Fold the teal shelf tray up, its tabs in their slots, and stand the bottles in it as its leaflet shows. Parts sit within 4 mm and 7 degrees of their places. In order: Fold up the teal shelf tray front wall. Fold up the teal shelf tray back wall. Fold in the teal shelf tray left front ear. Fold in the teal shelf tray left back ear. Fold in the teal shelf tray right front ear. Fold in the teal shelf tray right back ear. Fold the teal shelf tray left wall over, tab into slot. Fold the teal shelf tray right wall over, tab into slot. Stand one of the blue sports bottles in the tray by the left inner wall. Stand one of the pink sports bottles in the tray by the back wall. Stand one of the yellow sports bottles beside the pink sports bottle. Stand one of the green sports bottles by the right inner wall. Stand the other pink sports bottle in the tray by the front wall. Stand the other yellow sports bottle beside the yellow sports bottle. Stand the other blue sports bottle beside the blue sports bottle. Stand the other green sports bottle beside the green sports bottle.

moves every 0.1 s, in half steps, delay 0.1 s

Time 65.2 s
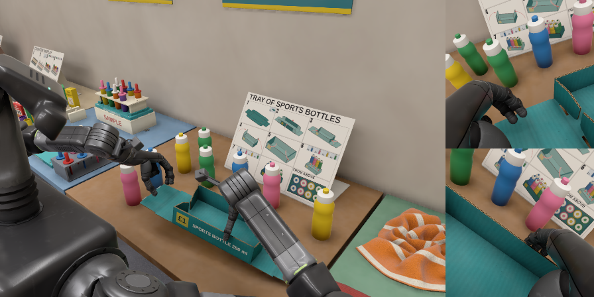C528 R504649426479597511547500589096t515479618i521615619m504614621r488615616l472608599e540630334 L449637456527595484445501416047t515484625i524422625m506422625r490460566l479461560e347603466

R514476489509500513500t500507502i499497501m500497500r500501500 L449450520499516486500
R513478491506500511500i500496502 L451468520497516484500
R509484494506500509500t499508503i500494503m500494502r500499500 L456490517497514484500
R507488495504500507500t499512503i500492503m501493502r500498501 L464508513497512486500
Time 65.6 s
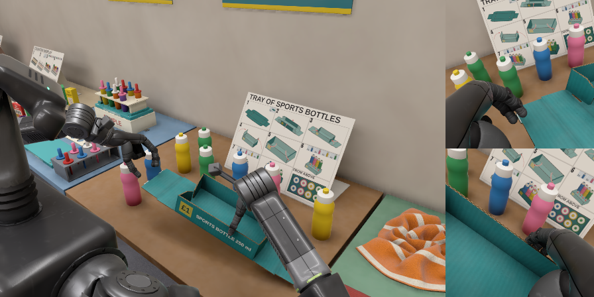C528 R507644424469593517546499589096t516480618i520616618m504615620r488616616l472608599e541629327 L439626460534592480437507423047t515484625i524422625m506422625r490460566l479461560e329600456

R505494495t499511504 L473530509498510488500
Ri499492503m501492503l500498501 L483546505498506490500
Rt499512504 L512548489499502494500
L545542471
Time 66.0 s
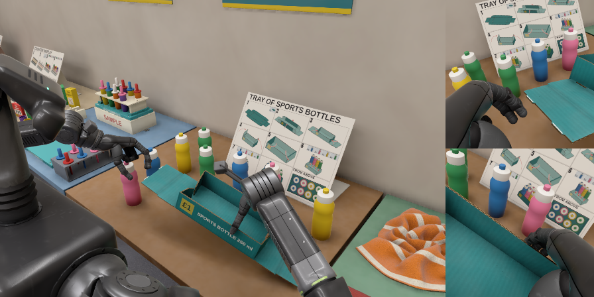C528 R508642424466592519546499589096t515480618i521615618m504614620r488615617l472608599e541629325 L433630462540588476432511427047t515484625i524422625m506422625r490460566l479461560e319600447

Rt500511503i499495502m500494501 L565530459
Rt501509503i499496502m500495501 L567522458
R498502500500500498500t500507503i500497502m500496501 L558518464
R492506502499500494500t499506502i500495502r500498501 L547520470e554516534
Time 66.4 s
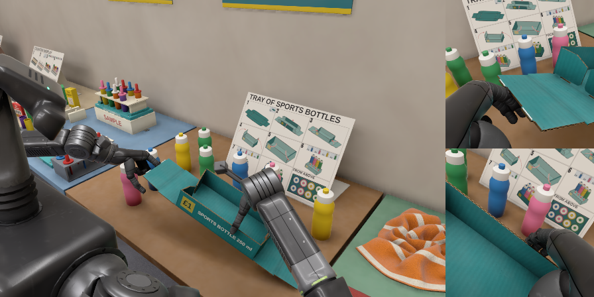C528 R508642424466592519547499588096t515480619i520616618m504615621r488615617l472606600e541629325 L444638456542588475432512428047t515484625i524422625m506422625r490460566l479461560e328604455

R485512505494500491500t499506502i500496502m500496501 L529520480502504500500
R483518507491500487500t500504501i501497501m500497500r500499501 L513518491506508501500
R482524510491500485500m500498500 L500528498508514500500
R480528510491500483500t500503501r500498501 L496536503513518502500
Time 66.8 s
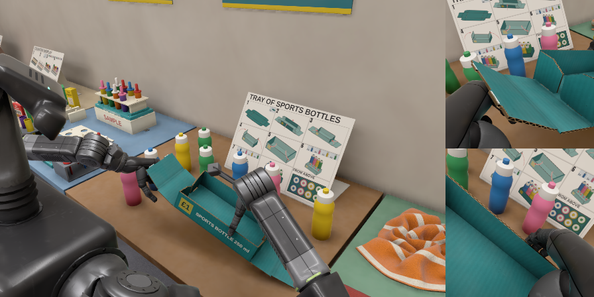C528 R507645425470594516547499588096t515480619i520617618m504615621r488614617l472606600e541629329 L451642452541588475431513429047t515484625i524422625m506422625r490460566l479461560e336607460

R480530510490500482500t500504501i500495502m500497501r500497501 L496540503517524503500
R482530510488500482500t500506502i500494503m500495501r500496502 L500540500519528504500
R483530507489500484500t500507502r500495502 L506540499519530502500
R485530507491500483500 L510538498517530503500
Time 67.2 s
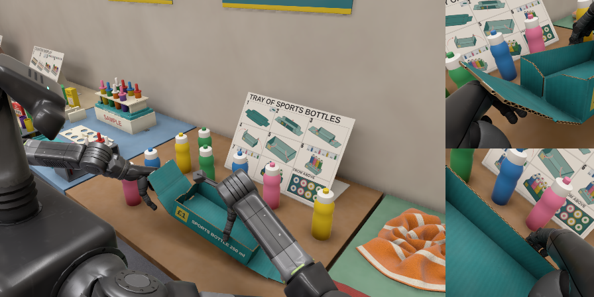C528 R503652427484598509547500588096t514480618i520617618m504615621r488614618l472606600e539631336 L450651452536591479420518444047t515484625i524422625m506422625r490460566l479461560e335609459

R487532507491500483500r500495502 L511530496516532501500i500500501
R489532506489500484500 L513520493516532501500
R491526504491500487500e493498526 L513500495514534499500
R494520499494500491500 L514480497514534499500
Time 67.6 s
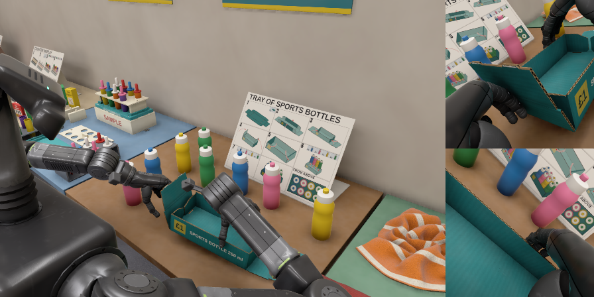C528 R501658428495600503546500589096t515480618i520617618m504615620r487614618l472606600e536632343 L452658452530594482409523465046t515484625i523424626m506422625r490460566l479461560e338610461

R498510498 L516464497514534499500i501498500
R500504498498500498500m501495502 L519460492515534501500
L525466491515536505500i501498499e536480519
L530478488516536509500i501497500e549482523
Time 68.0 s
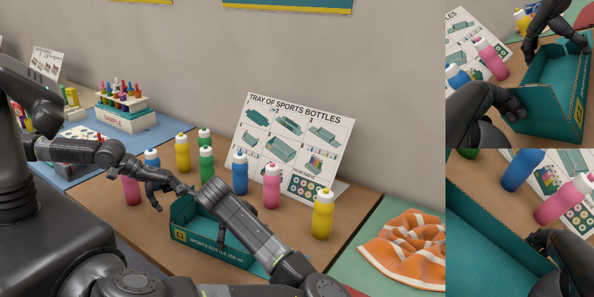C528 R500660429500600501546499589096t515480618i520616618m504615620r487614618l472606600e536632345 L455653452526595485404525491046t515484625i523424626m506422625r490460566l479461560e342607463

Rt499506502i501495502m501496501 L534490485516534511500i501495500
L536498485517534513500
L532506486515530513500i501493500
Rt500506502 L526512487513524514500i501492501
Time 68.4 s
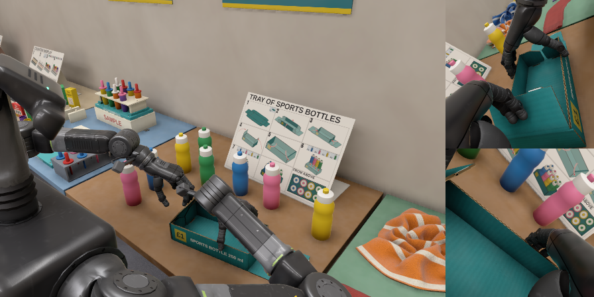C528 R500660429501600501546499589096t515480618i520616618m504615621r487614618l472606600e536632346 L461650450515598491403517518045t515484625i523426625m506422625r490460566l479461560e354604468

Rm500496501 L520516490511518514500i501492501
L518516490511514514500
L518518490511514514500i500495500
L518520490509514517500
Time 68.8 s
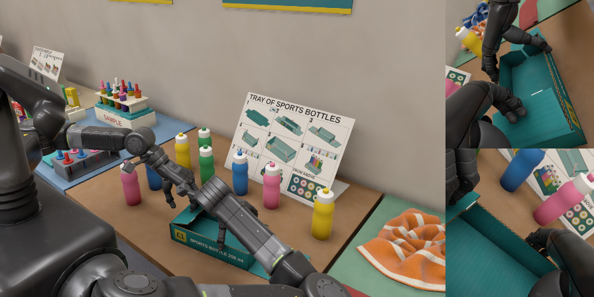C528 R500660429501600501546499589096t515480618i520616618m504615621r487613618l472606600e536632346 L465653448505600497406505533048t515484625i524421626m506422625r490460566l479461560e364603470

L517524491510514518500
L517524491509514517500i500501500
L511518494507510513500i500504500m501496502
L504510497503504506500m501495502
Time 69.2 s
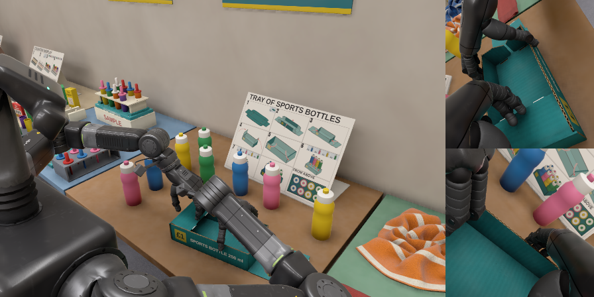C528 R500660429501600501546499589096t515480618i520616618m504615621r487614618l472606600e536632346 L469657447493600504410492542047t515484625i524418625m506426624r490460566l479461560e375603471

R500502498t499507502i500495502 Li500503500
Lm501496502
L498504500500500502500t500498500m501496501
Rt499508503m501494502r500494502 L498508500504502507500m500496501
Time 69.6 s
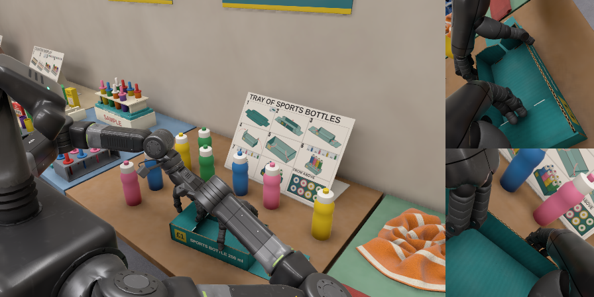C528 R500660429501600501546499589096t515480618i520617618m504615620r487614618l472606600e536632345 L470658447491599505411490544048t515485625i524422625m507423625r490460566l479461560e377603471

L496516501507506513500
Rt499509503 L496520503507508517500
Rt499509503 L496520503508508519500e534490497
L496512503507506513500m500500501
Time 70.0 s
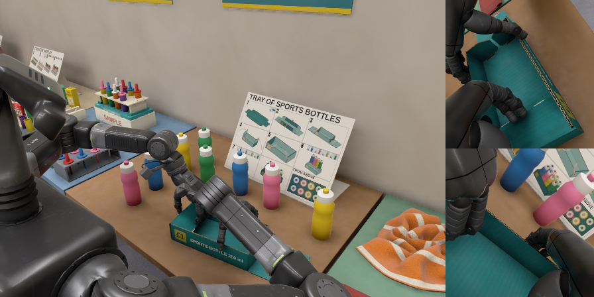C528 R500660429501600501546499589096t515479618i520616618m504615621r487614618l472606600e536632346 L469661447484598509414482547048t515484625i524422625m507420626r490460566l479461560e381602471

hold
Rt499508502m500495501r500495502 Lm500501500
Lm500502500
Rt499506502i500496502m500496501r500496502 Lt500498500i500502500m500503499
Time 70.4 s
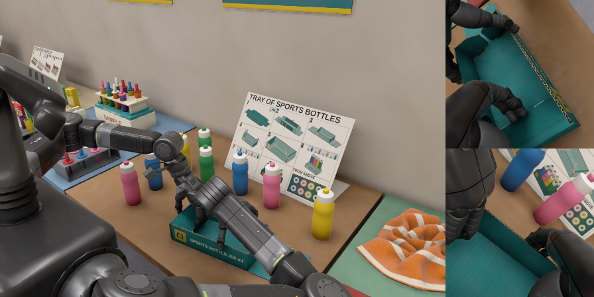C528 R500660429501600501546499589096t515479618i520617618m504615621r487614618l472606600e536632346 L469662448479597512416476549048t515484625i524422625m507419626r490460566l479461560e384601471

R500504498t499502501i500498501m500498501r500498501 L498502498t500495500i500505500m500506499
Rt500499500i500499500m501500500r500499500 L496504501500500498500i500505500
R500506498t500499499i500501499m500501499r500501499l500501499 L494504501498500498500t500495500i500501500m500501500
Rt498498499i500502499m500502499r500501499l500502498 L492504502498500498500t500493498i499503499m500503499
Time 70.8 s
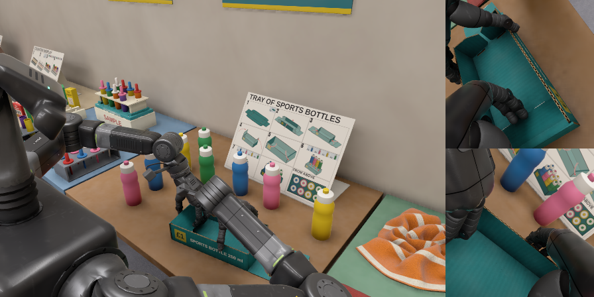C528 R500661429500600500546499589096t516478618i520618617m504616620r487615618l472606600e536632346 L468663448480597512416477549041t515480625i524425626m507423625r490460566l479461560e384601471

R500504498t501498498i500502498m500502498r500502498l500503498 L494504501498500498500r500500498l500500499
R500502498t499497498i500502498m500503498r500503498l500504498 L494502501499500496500t500495499i499505499m500505499l500500498
Rt500497498i500502498 L496502501t501494500i500505500r500500498
Rt499498498r500501499 L496502501t501493500r500500498l501499498
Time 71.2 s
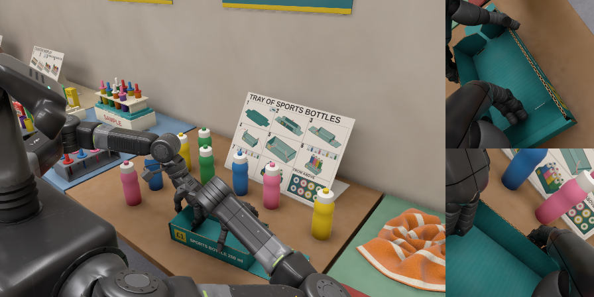C528 R500661429500600500546500589096t516475616i520621615m504619618r487618615l472610598e536632345 L467664448481598511416478549036t515477624i523427625m507424625r490460564l478461559e382602471

L496502501t501492499i500505500m500504500
Rt499500499 L494500501t500490498i500506499m500505499
L494500501t500490498i499508499m500506499r500499499l500500499
Ri500499501 L494500501t500489498i499508499m499506499
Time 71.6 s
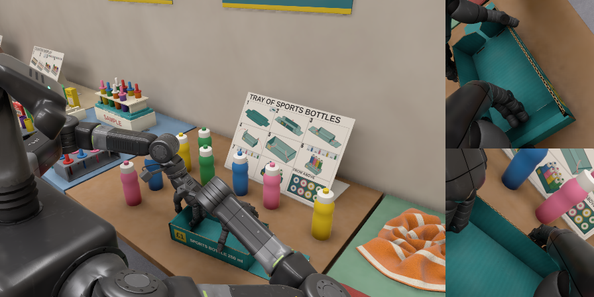C528 R500662429500600499546501589096t515474614i520622613m504620617r487619614l472611597e536632345 L467664449482598511415479549027t515472624i524431625m507430624r490460563l479460557e381603471

L496500501t501490497i499508498m499505499r500499499l500500499
Ri500498501r501499501 Lt501489497i499508498m500505499
L498500498t501489497i499508498m500505499r500500499
Ri500498501 Lt500489497i499508498l500500499
